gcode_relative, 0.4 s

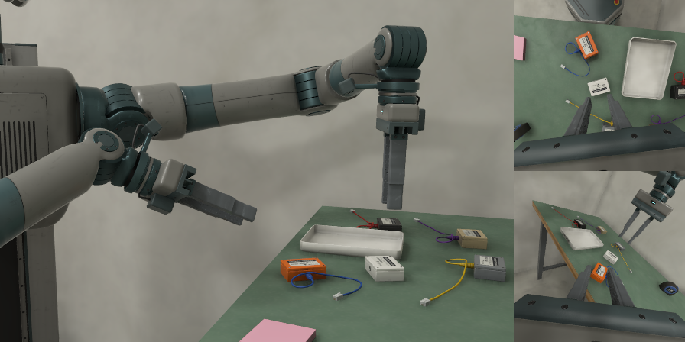R 352 377 112, 16 89 -42, 94 -1 34, 39. L 460 614 138, 0 -1 -100, -85 52 0, 39. Camera 1159 -20 323, -88 46 -15, 46 89 1

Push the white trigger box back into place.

T1 G91 G1 X0.0 Y0.1 Z0.0
T2 G91 G1 X-0.1 Y0.0 Z1.2
